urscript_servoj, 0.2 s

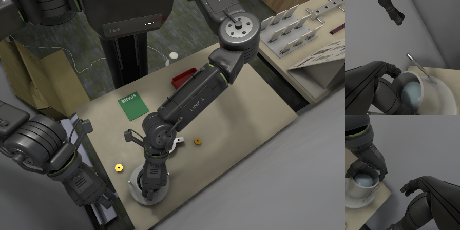R joints 102 60 -104 107 75 -52 33, 557 -227 202, -1 0 -100, 93 36 0, 73, tips 13 -4 104, 20 82 105, 6 82 105, -8 34 55, -18 33 50. L joints 96 2 -115 77 65 -45 67, 578 -107 113, 0 0 -100, -90 43 0, 77, tips 13 5 104, 20 -84 105, 5 -85 105, -8 -36 47, -18 -35 42. Torso joints 717. Base. Camera 640 -125 722, -35 24 -90, 38 92 10
servoj([1.7716, 1.0436, -1.8132, 1.8670, 1.3146, -0.9081, 0.5731]) # right
rq_move(24) # right
set_thumb([0.013, -0.004, 0.104]) # right
set_index([0.020, 0.082, 0.105]) # right
set_middle([0.006, 0.082, 0.105]) # right
set_ring([-0.008, 0.034, 0.055]) # right
set_little([-0.018, 0.033, 0.050]) # right
servoj([1.6771, 0.0373, -2.0115, 1.3435, 1.1428, -0.7937, 1.1667]) # left
rq_move(13) # left
set_thumb([0.013, 0.005, 0.104]) # left
set_index([0.020, -0.084, 0.105]) # left
set_middle([0.005, -0.085, 0.105]) # left
set_ring([-0.008, -0.036, 0.047]) # left
set_little([-0.018, -0.035, 0.042]) # left
set_torso([0.717])
set_base([0.000, 0.000, 0.0000])

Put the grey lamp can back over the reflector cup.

rq_move(79) # right
set_thumb([0.013, 0.007, 0.104]) # right
set_index([0.020, 0.072, 0.105]) # right
set_middle([0.006, 0.072, 0.105]) # right
set_little([-0.017, 0.033, 0.050]) # right
servoj([1.6775, 0.0377, -2.0112, 1.3438, 1.1440, -0.7941, 1.1658]) # left
rq_move(55) # left
set_thumb([0.013, 0.000, 0.105]) # left
set_index([0.019, -0.081, 0.105]) # left
set_middle([0.005, -0.083, 0.105]) # left
